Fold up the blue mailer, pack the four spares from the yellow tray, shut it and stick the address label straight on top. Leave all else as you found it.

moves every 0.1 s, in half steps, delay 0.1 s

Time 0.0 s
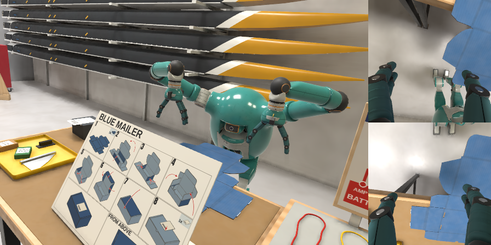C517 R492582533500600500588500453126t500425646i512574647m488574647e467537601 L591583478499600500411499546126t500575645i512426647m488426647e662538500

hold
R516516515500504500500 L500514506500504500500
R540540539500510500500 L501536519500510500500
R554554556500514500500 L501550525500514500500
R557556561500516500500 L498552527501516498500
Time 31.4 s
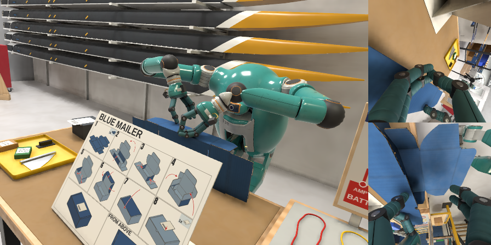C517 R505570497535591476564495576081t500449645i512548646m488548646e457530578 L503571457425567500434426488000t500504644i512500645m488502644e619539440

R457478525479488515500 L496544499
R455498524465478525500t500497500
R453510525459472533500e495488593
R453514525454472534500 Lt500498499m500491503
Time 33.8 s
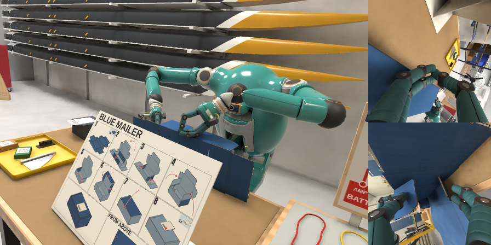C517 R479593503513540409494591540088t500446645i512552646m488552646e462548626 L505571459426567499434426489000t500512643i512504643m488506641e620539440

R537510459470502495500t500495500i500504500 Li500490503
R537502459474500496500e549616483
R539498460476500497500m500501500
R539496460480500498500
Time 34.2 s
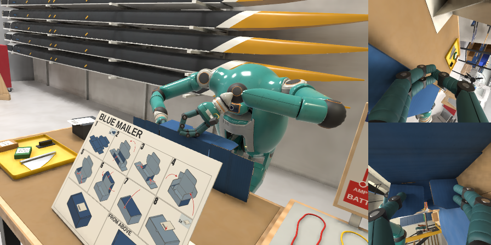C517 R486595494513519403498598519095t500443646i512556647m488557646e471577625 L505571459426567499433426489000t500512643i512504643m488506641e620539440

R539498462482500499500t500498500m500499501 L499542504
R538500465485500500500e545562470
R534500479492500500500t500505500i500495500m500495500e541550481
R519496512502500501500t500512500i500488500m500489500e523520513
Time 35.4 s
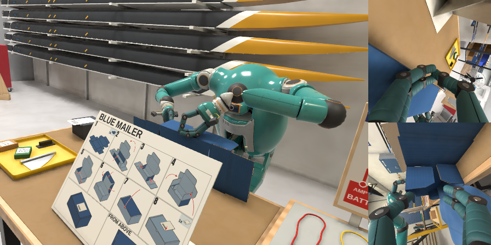C517 R490584510513529405496596529057t500460646i512535647m488535647e474568640 L505571459426567500434426489000t500512643i512504642m488506641e620539440

R439422500542502513500t500503500i500498500m500498500e459342469
R454444486538504513500i500504501m500505501e469406451
R467462478531506514500e472472441
R475470474527504514500e471508431 Li500489504
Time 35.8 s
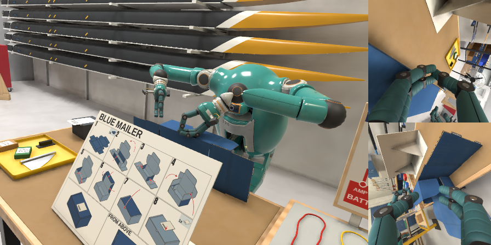C517 R478568512507557418489582557042t500468645i512528646m488528646e465538634 L505571459426567500434426489000t500512643i512504642m488506641e620539440

R475472472527504514500e470520418
R472472467531498516500e470526397
R469470464537492517500e474522377
R470472462541490517500t500503500i500497500m500497500e482512365
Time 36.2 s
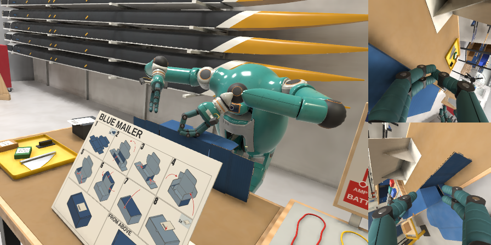C517 R472562507499574432483566573050t500466646i512532647m488533647e458541616 L505571459426567499433426489000t500512643i512504642m488505641e620539440

R475482465538482513500t500505500i500495500m500495500e492498381
R480494471534472510500t500502500i500499500m500499500
R481502473534466506500t500507499i500494499m500494499
R483506474532462503500t500502500i500498500m500498500
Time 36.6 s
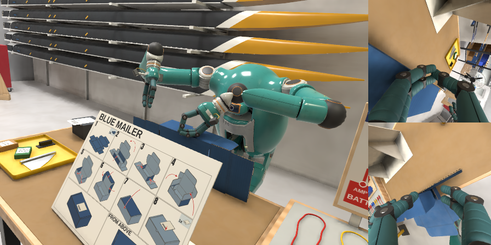C517 R466558501500591458463539584043t500469646i512530647m488530647e456540587 L505571459426567499433426489000t500512643i512504642m488505641e620539440

R485510473535456502500t500507498i500494499m500494499e512466424
R485512473537452501500t500499500i500501500m500500501e517446422
R484512470537450501500m500501500e525436424
R484514470537448501500t500497501e534438421
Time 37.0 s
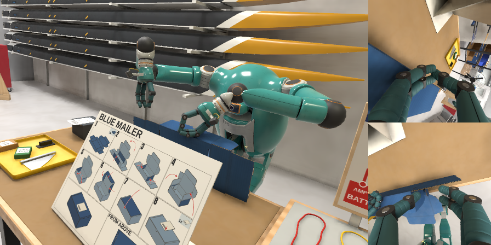C517 R464559497509598482439520577034t500474644i512526646m488526646e458534574 L505571459426567499433426489000t500512643i512504642m488505641e620539440

R484514470537450501500m500501500e545442413
R485516473535452500500e553452407
R487510481525466501500e542470436
R492504491
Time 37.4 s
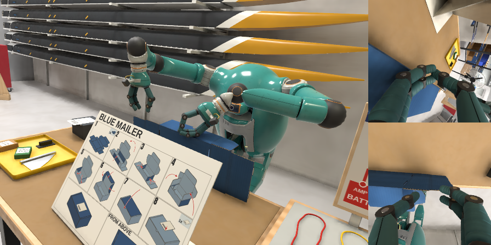C517 R462562492511598514415502552039t500471645i512528646m488528647e467521555 L505571459426567500434426489000t500512643i512504642m488505641e620539440

hold
hold
R497504497
hold
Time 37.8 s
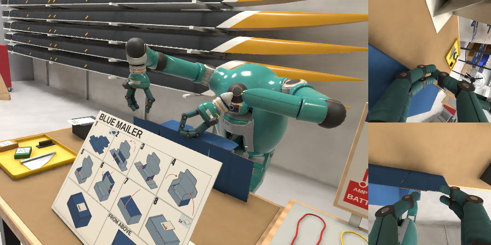C517 R461562491510598518412500547039t500471645i512528646m488528647e469520551 L505571459426567500434426489000t500512643i512504642m488505641e620539440

R497504497
R495506496
Li500488504
hold
hold
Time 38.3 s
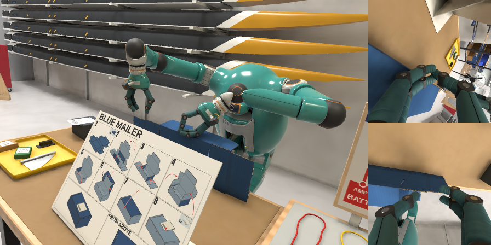C517 R461562491510598518412500547039t500471645i512528646m488528647e469520551 L505571459426567499434426489000t500512643i512504642m488505641e620539440

R499542498502500499500e498504501
R499580498503500497500e495510503
R495594496504500495500e496526499
R497588497504502495500e497536495
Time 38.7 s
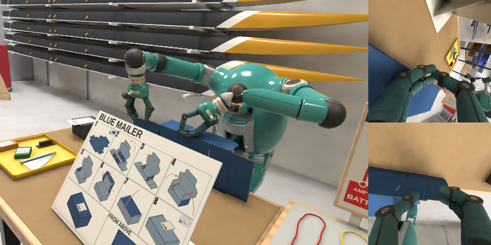C517 R461575491511597520412501547039t500471645i512528646m488528647e469523551 L505571459426567499434426489000t500512643i512504642m488505641e620539440

R503578505505510497500
R510558516505518497500
R517530526505532497500
R524510532505544497500
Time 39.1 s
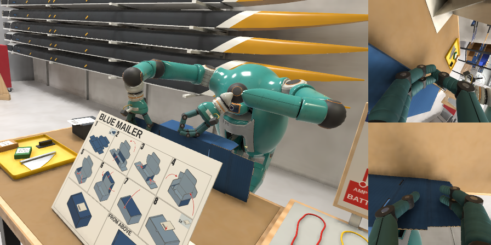C517 R463587494516596522419500559040t500471645i512528646m488528647e466529554 L505571459426567500434426489000t500512643i512504642m488505641e620539440

R524500530505546497500
R522500523505546497500m500499500
R523500520506548495500
R524500516506548493500
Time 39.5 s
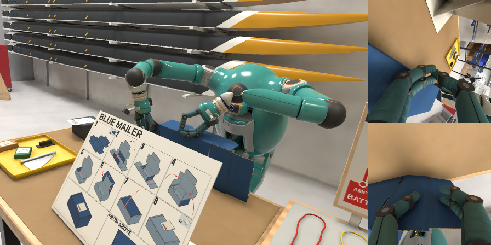C517 R468587499523595518441499581039t500471645i512528646m488528647e463528561 L505571459426567500434426489000t500512643i512504642m488505641e620539440

R527500514506548493500
R530500511506550495500
R531500509504550493500
R529500507504550493500t500498500
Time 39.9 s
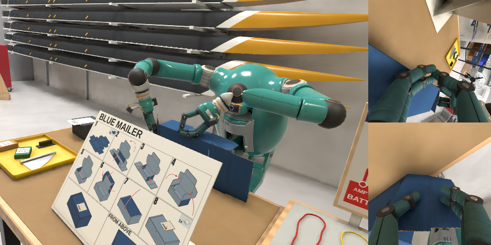C517 R476587503533594510479497598038t500472645i512528646m488528647e459528571 L505571459426567500434426489000t500512643i512504642m488505641e620539440

R530500505504550493500t500497501
R529500500502550492500
R528500498500548492500
R528502496500548492500m500500499
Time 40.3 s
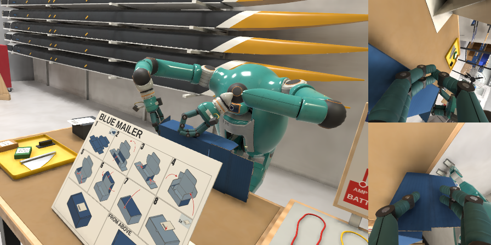C517 R482587503539592499512496599039t500472645i512528646m488528647e458528576 L505571459426567500434426489000t500512643i512504642m488505641e620539440

R526502495500548492500t500497501
R525502495498548493500t500493500i500504500m500504500
R523504494498550493500t500492500m500505500
R519506493496550493500t500492500
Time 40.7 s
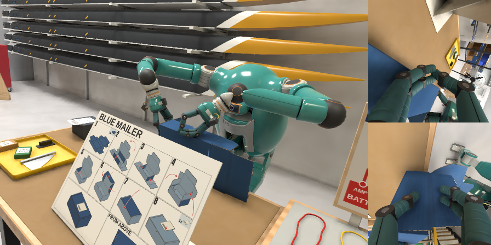C517 R488586502540590484547495588043t500469646i512529646m488529646e456527584 L505571459426567500434426489000t500512643i512504642m488505641e620539440

R514508494496550493500t500496500
R512508493496550493500t500501500m500502501
R513508491494548492500t500503500m500502501
R512510489493548494500
